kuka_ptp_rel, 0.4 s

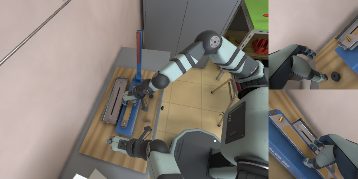R joints 125 -1 54 83 46 -2 -15, 584 35 94, 2 1 -100, 98 21 2, 29, tips 13 18 105, 20 60 105, 5 60 105, -8 36 47. L joints 137 42 42 123 54 35 -6, 546 242 108, 34 2 -94, -92 -21 -33, 56, tips 12 -4 106, 20 -72 105, 5 -73 105, -8 -34 56. Torso joints 609. Base. Camera 374 297 734, 30 -46 -83, -90 -42 -9

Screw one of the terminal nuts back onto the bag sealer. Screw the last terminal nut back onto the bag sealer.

R: PTP_REL {A1 6.68, A2 9.01, A3 0.87, A4 12.04, A5 -0.54, A6 1.47, A7 -0.81}
R: GRIP(42.5)
R: SET_thumb({thumb_x 0.0, thumb_y -5.7, thumb_z 0.0})
R: SET_index({index_x 0.0, index_y 5.0, index_z 0.0})
R: SET_middle({middle_x 0.0, middle_y 5.0, middle_z 0.1})
R: SET_ring({ring_x 0.0, ring_y -1.1, ring_z 5.2})
L: PTP_REL {A1 -4.23, A2 -1.82, A3 -1.38, A4 -0.33, A5 -0.83, A6 2.71, A7 3.16}
L: GRIP(41.3)
L: SET_thumb({thumb_x 0.2, thumb_y -7.8, thumb_z -0.1})
L: SET_index({index_x 0.0, index_y 2.3, index_z 0.1})
L: SET_middle({middle_x 0.0, middle_y 3.2, middle_z 0.1})
